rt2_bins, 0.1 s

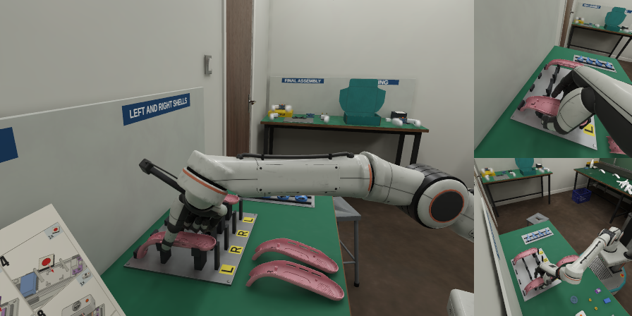R 842 263 83, 46 7 -88, 20 -98 3, 37, tips 21 26 176, 21 107 178, 9 62 103, -14 57 90, -30 56 81. Base. Camera 425 784 476, 41 -86 -29, -90 -43 1

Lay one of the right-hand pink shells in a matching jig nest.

0 128 128 128 128 128 128 184 128 128 128 128 128 128 128 128 128 128 128 129 128 128 128 128 128 128
